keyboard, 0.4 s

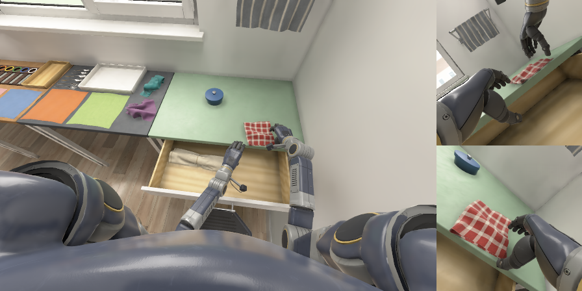R 291 655 419, -2 96 28, 0 -28 96, 79, tips 15 0 124, 21 93 125, 4 94 125, -13 94 122, -27 93 108. L 113 693 351, 32 70 63, -32 71 -63, 80, tips 14 0 124, 21 -94 125, 4 -94 125, -13 -94 122, -27 -94 107. Base. Head 7 60. Camera 1506, 0 87 50, 100 0 0

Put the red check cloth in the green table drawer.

R> d12 f2 s10 i3 q7 l1
